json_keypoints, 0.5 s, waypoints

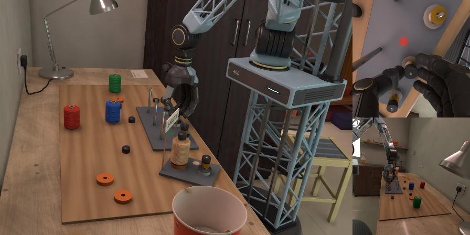R 450 -39 81, 1 1 -100, -100 -8 -1, 21, tips 0 -24 176, 30 16 177, 0 21 178, -30 16 177. Camera 1171 1009 623, -52 -75 -41, -85 52 11
{"arm": {"points": [449.1, -40.2, 201.0, 470.6, -37.4, 81.2, 429.4, -40.8, 80.9], "thumb": [0.0, -24.0, 175.9], "index": [30.3, 16.3, 177.1], "middle": [0.0, 20.6, 178.3], "ring": [-30.3, 16.2, 176.9]}}

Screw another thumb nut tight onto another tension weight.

{"arm": {"points": [448.9, -40.9, 199.0, 468.1, -52.0, 79.0, 429.8, -29.7, 79.0], "thumb": [0.0, -25.0, 175.9], "index": [30.3, 17.8, 177.1], "middle": [0.0, 22.6, 178.4], "ring": [-30.3, 18.2, 176.9]}}
